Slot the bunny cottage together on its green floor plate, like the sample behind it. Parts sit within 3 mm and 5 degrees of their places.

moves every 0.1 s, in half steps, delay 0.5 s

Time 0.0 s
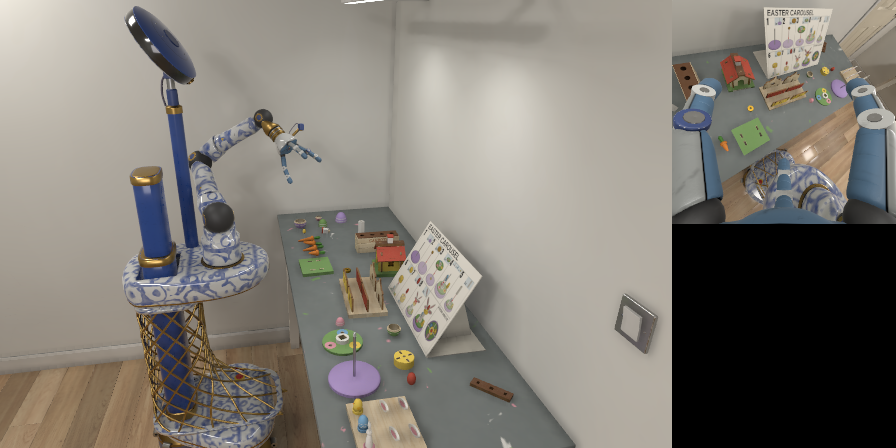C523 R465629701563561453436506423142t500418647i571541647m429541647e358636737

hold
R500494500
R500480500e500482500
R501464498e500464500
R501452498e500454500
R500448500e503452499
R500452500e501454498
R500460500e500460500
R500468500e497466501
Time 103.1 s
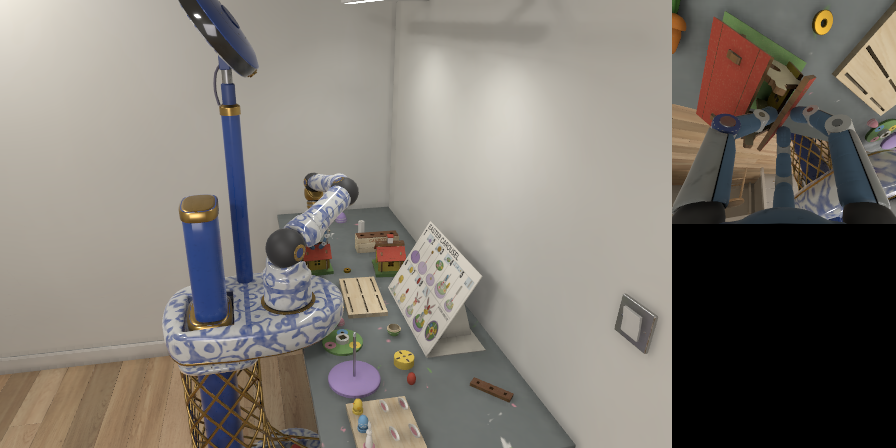C523 R475709694505596473519473406018t500483646i515509646m485508646e502633636

R499478506
R505468509503502499500
R516460509504504500500t500499500i501500500m499501500
R539460506510510498500t500493500i506503500m495503500
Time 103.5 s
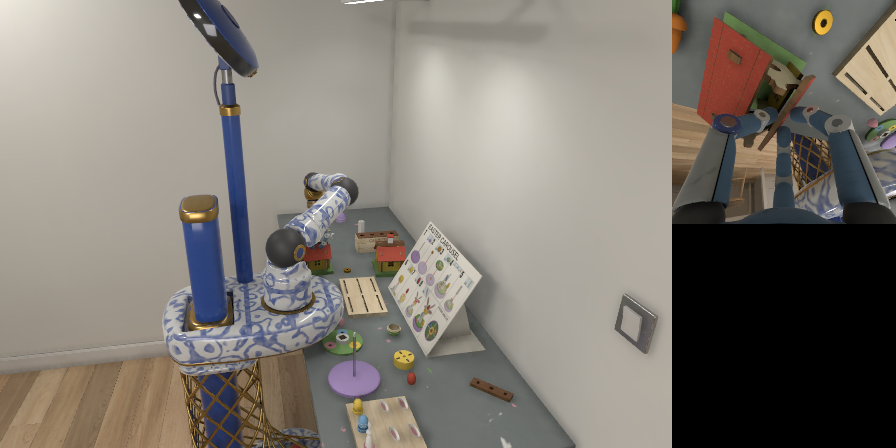C523 R475709694505596473519473406018t500483646i515509646m485508646e502633636

R565462501515518496500t500488500i511506500m490506500
R587466497520526494500t500484500i514508500m486508500e555470450
R596468495522530495500t500485500i513508500m487508500
R602472493523530493500
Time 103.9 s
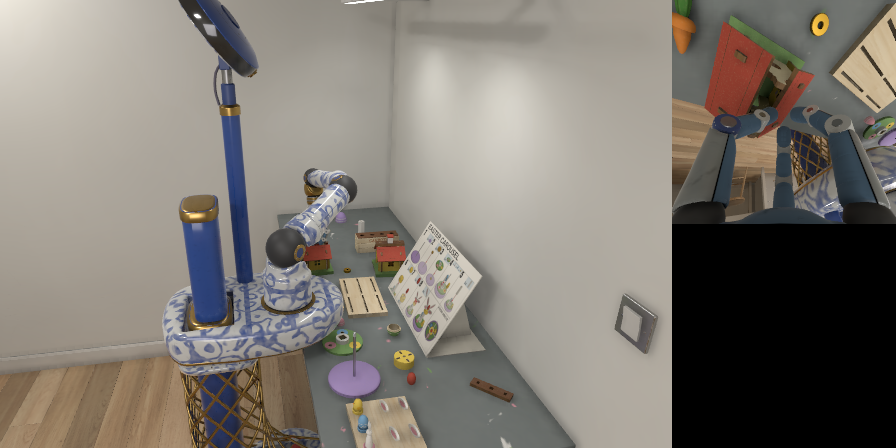C523 R476704695505596474518473405018t500483646i515509646m485508646e501631636

R598472491523530493500i505503500m495503500
R597470488522532495500
R596470486520534494500e538480440
R595470483519534496500
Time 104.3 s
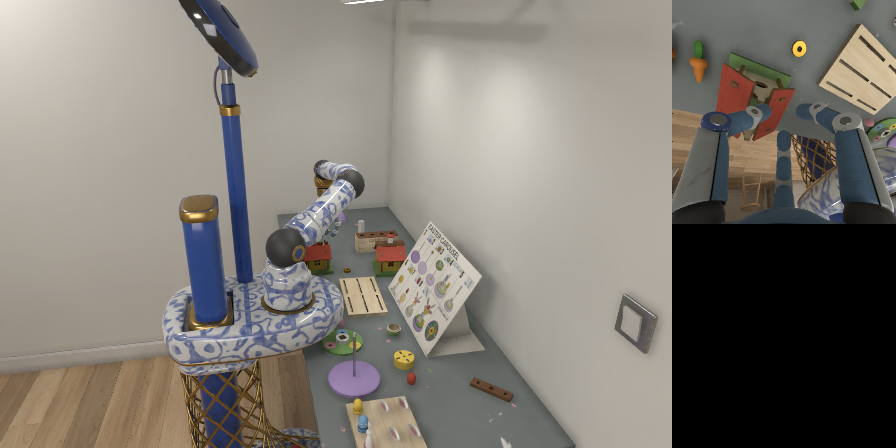C523 R488696696505598483505483402039t500472646i524513646m477513646e508625629

R592472480518534495500
R587472477518534495500
R582472473518534495500
R577472469517534497500
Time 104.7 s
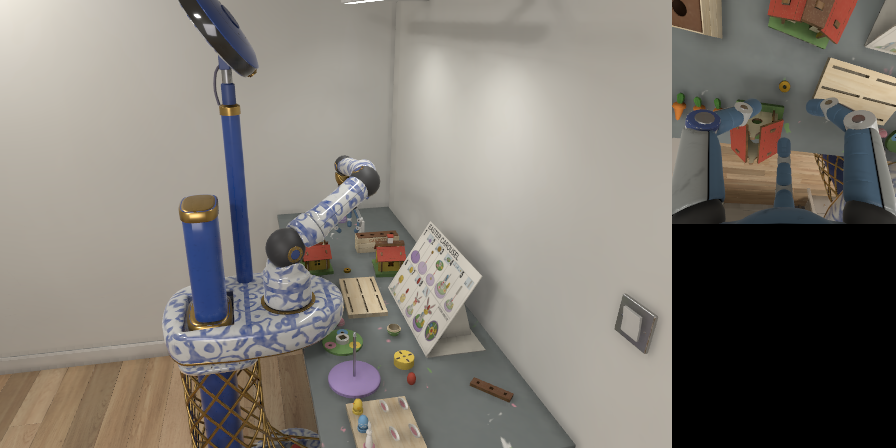C523 R510690695507600499482500402059t500462646i532519647m468519646e518618616

R575472465514534498500e517486446
R570470461513536499500
R566472455513536499500
R561472451513536499500
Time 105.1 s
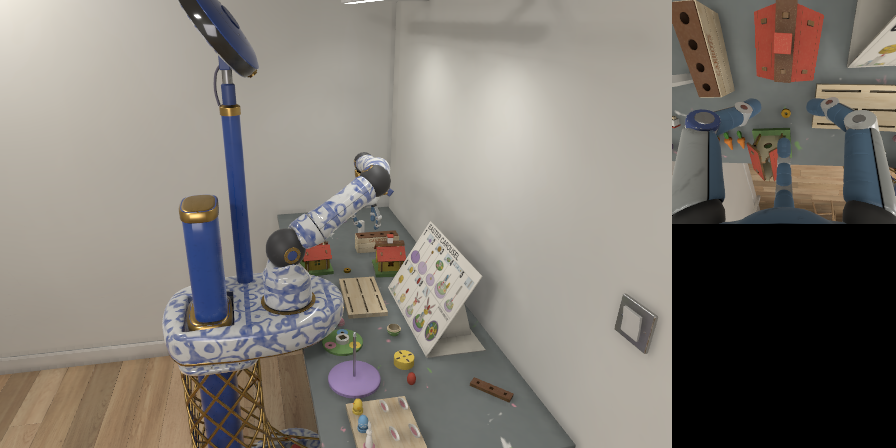C523 R529684691512599511458515410059t500462646i532519647m468519646e525614604

R556470448513536501500
R550470446511538500500
R546472442510538502500
R543472438509538504500
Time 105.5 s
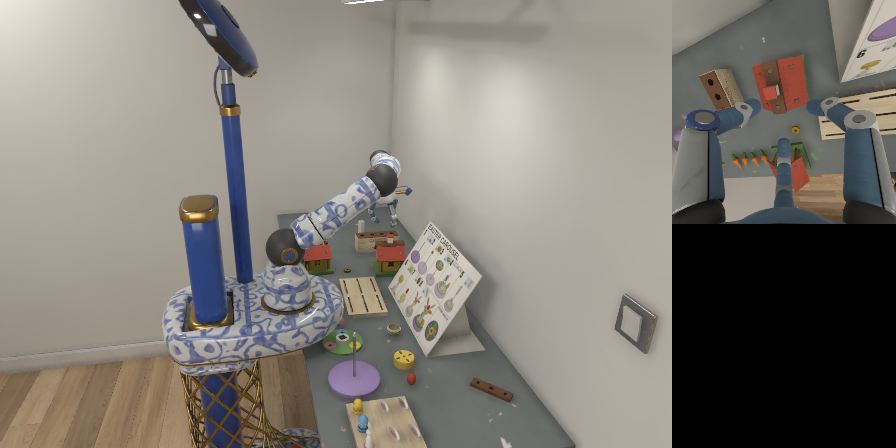C523 R546678685517597518437525426059t500462646i532519647m468519646e528610592

R538474434509536504500e493480447
R535480432507538503500e491482446
R530486428506538505500
R526492426506538505500
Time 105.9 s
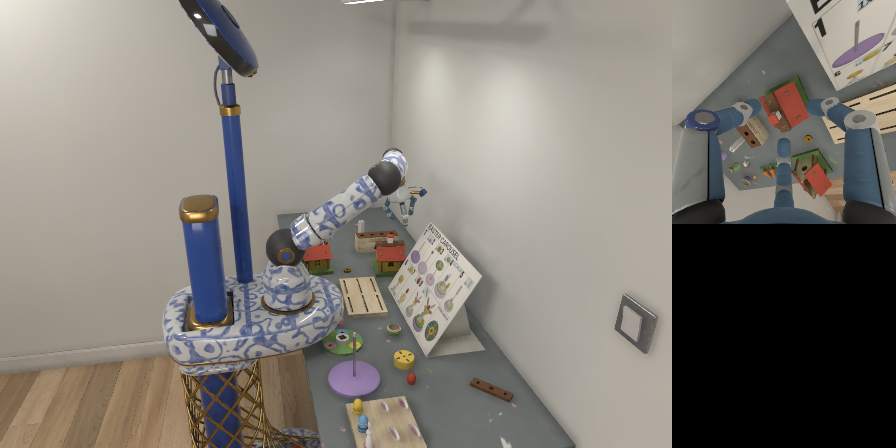C523 R558672674522595522420531449059t500462646i532519647m468519646e528604580

R524496425506538505500
R521498424506536505500
R518498420506538505500
R516498420506538507500e477484453
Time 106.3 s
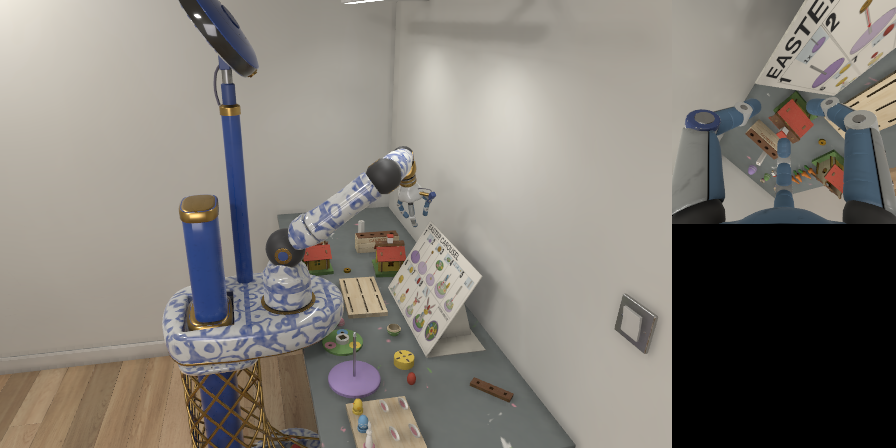C523 R567666660526594522408531476059t500462646i532519647m468519646e527599569

R515496421506538507500e476486455
R513498421504538506500e472484459
R512498420505538504500
R512498420505536504500
